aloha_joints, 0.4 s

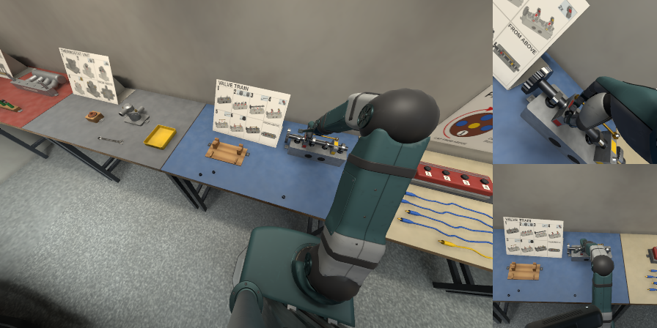R joints -2 33 107 3 0, 645 35 135, 0 0 -100, 100 4 0, 3, tips 15 34 125, 16 59 125, 6 44 70. Torso joints 702. Base. Camera 7 191 780, 52 14 -84, 26 -97 0
[-0.034, 0.573, 1.868, 0.057, -0.003, 0.03, 0.015, 0.034, 0.125, 0.016, 0.059, 0.125, 0.006, 0.044, 0.070, 0.702, 0.000, 0.000, 0.000]

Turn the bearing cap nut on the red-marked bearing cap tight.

[-0.034, 0.572, 1.868, 0.058, -0.003, 0.05, 0.006, 0.034, 0.125, 0.024, 0.060, 0.125, 0.006, 0.044, 0.069, 0.702, 0.000, 0.000, 0.000]
